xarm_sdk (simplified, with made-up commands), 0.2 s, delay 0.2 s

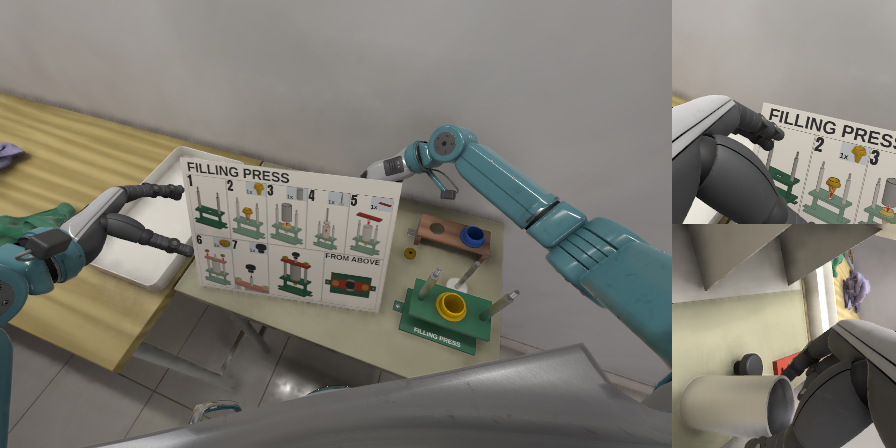R 573 -195 92, 50 0 -87, 1 100 0, 40, tips 15 8 124, 15 83 125, 6 43 74. L 413 178 257, 20 -73 -65, -97 -22 -5, 96, tips 15 12 123, 21 -106 124, 4 -106 125. Base. Camera 111 -13 623, 56 -10 -82, -18 -98 0
right.set_servo_cartesian([573.1, -194.9, 92.1, 179.9, 30.0, 179.4])
right.set_gripper_position(353)
right.move_thumb(14.9, 8.2, 124.4)
right.move_index(15.2, 82.7, 125.4)
right.move_middle(6.2, 43.3, 74.2)
left.set_servo_cartesian([412.6, 178.2, 257.3, -176.0, -49.4, -80.3])
left.set_gripper_position(850)
left.move_thumb(15.1, 11.9, 123.1)
left.move_index(21.2, -105.6, 124.3)
left.move_middle(4.1, -106.2, 125.3)
base.move(0.0, 0.0, 0.0)

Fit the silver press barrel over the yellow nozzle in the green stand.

right.set_servo_cartesian([573.2, -194.8, 90.8, 179.9, 30.1, 179.4])
right.set_gripper_position(153)
right.move_thumb(15.8, 21.7, 123.5)
right.move_index(16.1, 67.4, 124.0)
right.move_middle(6.2, 43.3, 72.2)
left.set_servo_cartesian([412.7, 178.1, 257.2, -176.0, -49.4, -80.4])
base.move(-0.3, 0.0, 0.0)
